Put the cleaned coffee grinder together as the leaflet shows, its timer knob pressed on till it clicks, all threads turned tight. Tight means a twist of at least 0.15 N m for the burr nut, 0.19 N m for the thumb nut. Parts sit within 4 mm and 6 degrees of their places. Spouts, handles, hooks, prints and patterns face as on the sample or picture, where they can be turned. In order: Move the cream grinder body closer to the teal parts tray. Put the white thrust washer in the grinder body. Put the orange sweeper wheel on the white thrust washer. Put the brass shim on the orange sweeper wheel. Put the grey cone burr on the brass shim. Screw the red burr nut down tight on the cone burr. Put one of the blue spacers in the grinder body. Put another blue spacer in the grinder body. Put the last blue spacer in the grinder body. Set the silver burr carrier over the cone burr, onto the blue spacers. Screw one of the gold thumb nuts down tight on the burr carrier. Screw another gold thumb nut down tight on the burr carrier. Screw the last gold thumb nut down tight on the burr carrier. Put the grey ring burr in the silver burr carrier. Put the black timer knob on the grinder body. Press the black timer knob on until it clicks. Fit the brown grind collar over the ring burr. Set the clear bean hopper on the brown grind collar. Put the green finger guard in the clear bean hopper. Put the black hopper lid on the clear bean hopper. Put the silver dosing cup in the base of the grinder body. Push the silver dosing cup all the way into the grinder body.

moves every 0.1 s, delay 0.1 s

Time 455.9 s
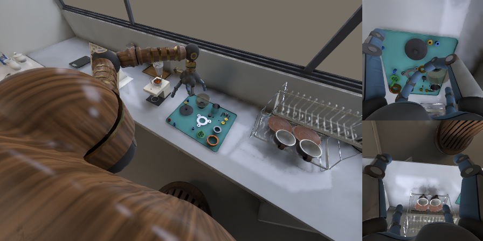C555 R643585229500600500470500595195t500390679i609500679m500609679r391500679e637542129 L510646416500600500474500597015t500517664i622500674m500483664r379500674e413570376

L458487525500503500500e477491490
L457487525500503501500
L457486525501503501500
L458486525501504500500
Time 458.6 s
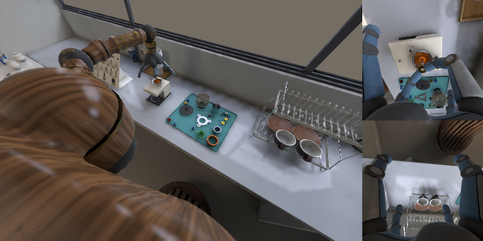C555 R644585229500600500470500595195t500390679i609500679m500609679r391500679e637542129 L453639451500600500489500599015t500517664i631500669m500483664r368500668e393565365

L499503499
L499504499
L500504499
L500504499
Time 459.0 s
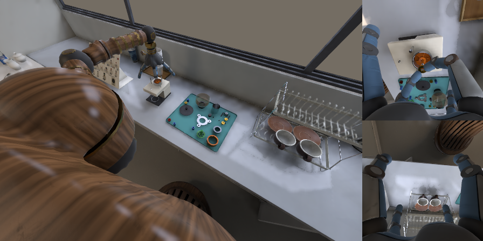C555 R644585229500600500470500595195t500390679i609500679m500609679r391500679e637542129 L453641451500600500489500599015t500517664i631500668m500483664r368500668e393566365

L500504499
L500504499
L499504499
L499504498
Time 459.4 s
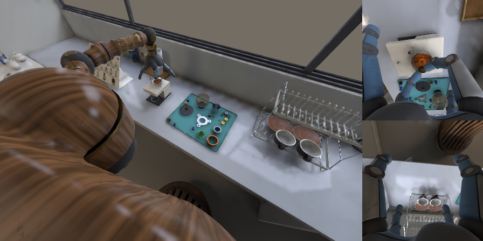C555 R644585229500600500470500595195t500390679i609500679m500609679r391500679e637542129 L453643451500600500489500599015t500517664i631500668m500483664r368500668e393568365

L500505498
L500505499
L500504499
L500504498e502501501
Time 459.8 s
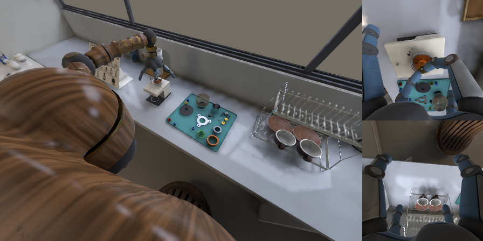C555 R644585229500600500470500595195t500390679i609500679m500609679r391500679e637542129 L453645451500600500489500599015t500517664i631500668m500483664r368500668e393569365

L500504498e501500500
L500504499e501501500
L500504499
L500504499
